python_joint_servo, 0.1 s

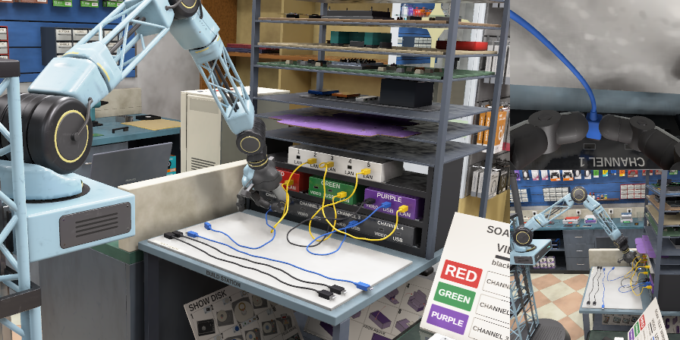R joints -23 54 -14 93 -108 -10 31, 888 194 49, 47 12 -87, -14 99 6, 9, tips 0 -18 158, 30 94 176, 0 14 161, -30 94 177. Torso joints 630. Base. Camera -443 -998 579, 71 67 -23, 69 -72 3
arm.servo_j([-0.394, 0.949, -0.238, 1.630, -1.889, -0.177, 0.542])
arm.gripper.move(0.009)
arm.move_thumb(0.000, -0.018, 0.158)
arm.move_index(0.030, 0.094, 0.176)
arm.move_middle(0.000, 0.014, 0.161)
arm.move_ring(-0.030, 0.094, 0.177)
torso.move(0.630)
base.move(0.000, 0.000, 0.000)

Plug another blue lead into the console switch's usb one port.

arm.servo_j([-0.574, 1.007, -0.490, 1.577, -2.022, -0.327, 0.780])
arm.gripper.move(0.000)
arm.move_thumb(0.000, -0.013, 0.155)
arm.move_middle(0.000, 0.005, 0.156)
arm.move_ring(-0.030, 0.095, 0.177)
